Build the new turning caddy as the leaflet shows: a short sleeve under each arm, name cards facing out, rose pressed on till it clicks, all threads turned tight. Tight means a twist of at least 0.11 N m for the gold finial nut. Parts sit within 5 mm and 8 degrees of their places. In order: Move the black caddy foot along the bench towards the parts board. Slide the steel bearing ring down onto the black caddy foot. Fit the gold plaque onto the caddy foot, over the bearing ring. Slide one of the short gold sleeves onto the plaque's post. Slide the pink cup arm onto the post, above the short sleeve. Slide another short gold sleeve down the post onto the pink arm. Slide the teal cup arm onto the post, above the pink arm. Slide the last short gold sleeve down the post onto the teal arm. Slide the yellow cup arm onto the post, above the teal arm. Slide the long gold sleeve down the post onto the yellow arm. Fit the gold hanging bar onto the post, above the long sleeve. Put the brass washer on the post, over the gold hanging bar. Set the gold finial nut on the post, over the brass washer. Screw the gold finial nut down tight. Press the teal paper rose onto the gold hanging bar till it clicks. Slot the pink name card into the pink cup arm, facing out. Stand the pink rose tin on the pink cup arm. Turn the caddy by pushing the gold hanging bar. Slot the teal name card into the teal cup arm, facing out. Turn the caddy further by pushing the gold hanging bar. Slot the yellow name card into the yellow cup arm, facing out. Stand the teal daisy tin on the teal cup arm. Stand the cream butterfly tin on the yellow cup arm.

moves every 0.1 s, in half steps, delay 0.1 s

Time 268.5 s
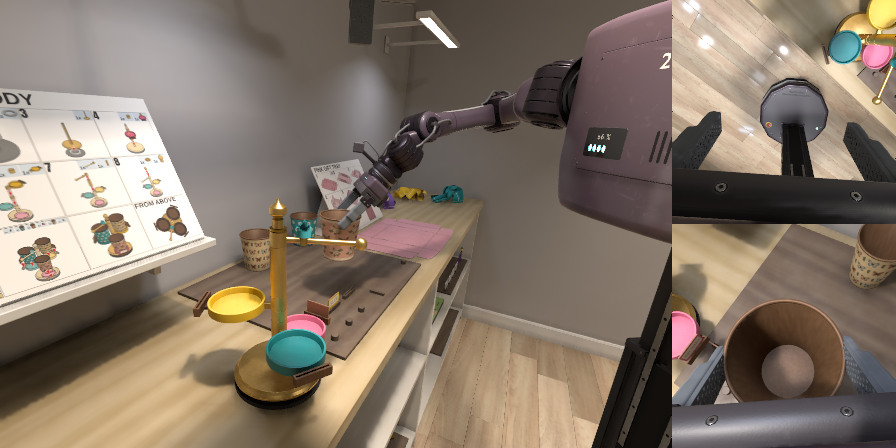C517 R505557444434574491487500599095e613491492 L507484321500600500489500599110e581420296

R502498416500476500500
R484504410500482500500
R470508402498488501500
R462512399500492500500
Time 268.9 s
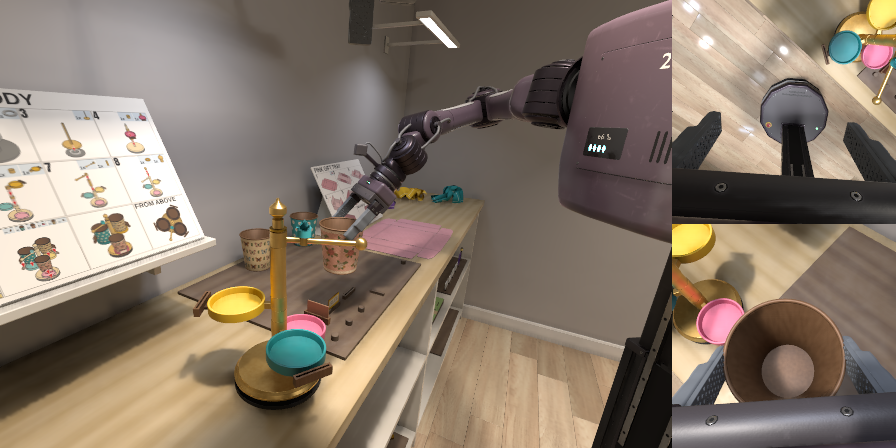C517 R505558428436574481472500596095e602489493 L507484321500600500489500599110e580420296

R457514400500494500500
R459514406e366480453
R462512420e387478446
R472508440e418492455
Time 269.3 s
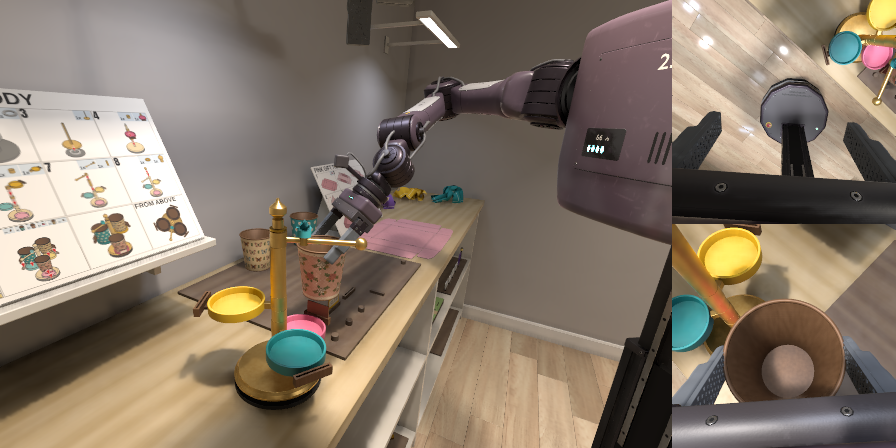C517 R494562404437574478467500595095e572484486 L507484321500600500489500599110e581420296

R484506461e449498468
R492500479
R499498491
hold
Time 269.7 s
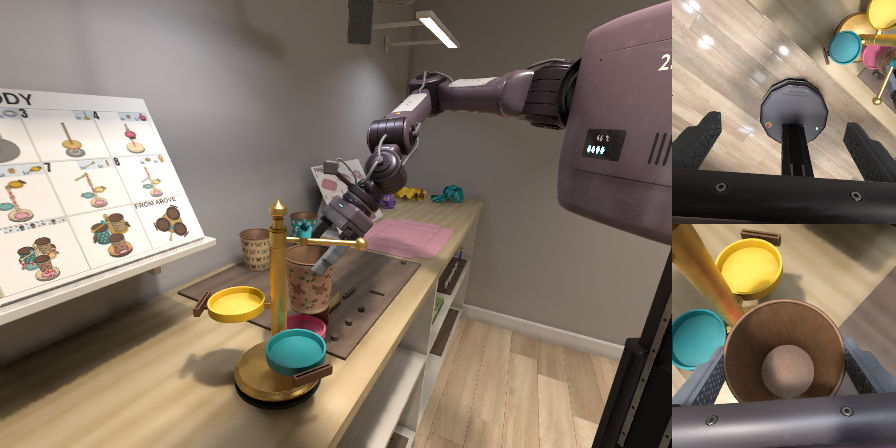C517 R490563396437574478467500595095e560483479 L507484321500600500489500599110e581420296

hold
hold
hold
hold
hold
